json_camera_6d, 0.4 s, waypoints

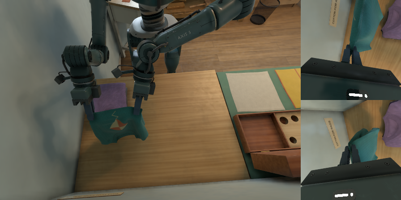R -213 56 520, 0 89 46, -6 -46 89, 8. L -50 37 522, -20 87 44, -5 -46 89, 7. Base. Camera 1566, -4 -43 -90
{"right": {"position": [-0.213, 0.056, 0.520], "rotation": [-0.998, 0.024, -0.052, -0.057, -0.461, 0.885], "gripper": 0.008}, "left": {"position": [-0.050, 0.037, 0.522], "rotation": [-0.978, -0.160, -0.133, -0.046, -0.459, 0.887], "gripper": 0.007}, "base": [0.000, 0.000, 0.000]}

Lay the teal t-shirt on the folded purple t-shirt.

{"right": {"position": [-0.304, 0.074, 0.543], "rotation": [-0.998, 0.010, -0.060, -0.058, -0.458, 0.887], "gripper": 0.007}, "left": {"position": [-0.140, 0.054, 0.544], "rotation": [-0.974, -0.179, -0.140, -0.046, -0.449, 0.892], "gripper": 0.007}, "base": [0.000, 0.000, 0.000]}
